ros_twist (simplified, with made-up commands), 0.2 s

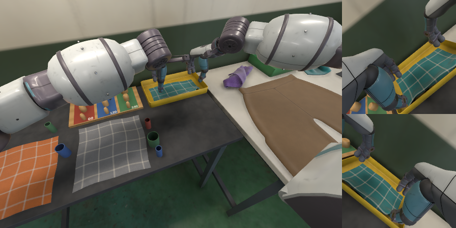R 680 -463 120, 7 1 -100, 100 0 7, 52, tips 21 22 153, 30 94 155, 6 94 155. L 714 -284 117, 6 -3 -100, -93 35 -6, 52, tips 21 -22 153, 30 -94 154, 5 -95 154. Head -32 49. Camera 219 -43 530, 56 -34 -75, -52 -85 0

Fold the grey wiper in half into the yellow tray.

right_twist: {linear: {x: -0.046, y: 0.137, z: 0.026}, angular: {x: 0.00, y: 0.03, z: 0.00}}
right_gripper: {position: 0.052}
right_thumb: {thumb_x: 0.000, thumb_y: 0.000, thumb_z: 0.000}
right_index: {index_x: 0.000, index_y: 0.000, index_z: 0.000}
right_middle: {middle_x: 0.000, middle_y: 0.000, middle_z: 0.000}
left_twist: {linear: {x: -0.044, y: 0.132, z: 0.029}, angular: {x: -0.01, y: 0.06, z: 0.00}}
left_gripper: {position: 0.052}
left_thumb: {thumb_x: 0.000, thumb_y: 0.000, thumb_z: 0.000}
left_index: {index_x: 0.000, index_y: 0.000, index_z: 0.000}
left_middle: {middle_x: 0.000, middle_y: 0.000, middle_z: 0.000}
head: {pan: 0.00, tilt: 0.00}
